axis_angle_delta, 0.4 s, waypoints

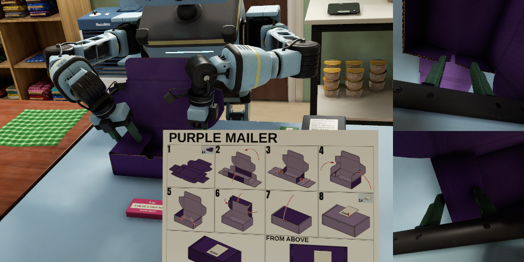R 566 -104 73, -31 26 -91, 12 96 24, 55. L 575 117 80, -3 -10 -99, -100 1 3, 45. Base. Camera 1637 422 695, -85 -25 -47, -23 97 -10

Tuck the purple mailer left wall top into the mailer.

right position: -0.9 -0.2 -2.5; rotation: -0.75 0.57 0.33 16.1; gripper: 4.0
left position: -0.1 0.1 -1.2; rotation: 0.47 0.85 0.25 0.4; gripper: 4.8
base: 0.0 0.0 -0.1
